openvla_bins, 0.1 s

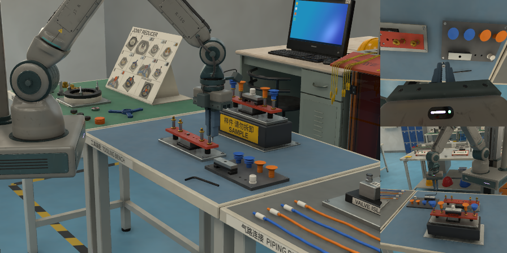R 62 14 1765, 0 97 26, 66 19 -72, 8. Base. Camera 591, 0 -96 -27

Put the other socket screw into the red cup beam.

122 121 144 128 89 118 1 128 128 128
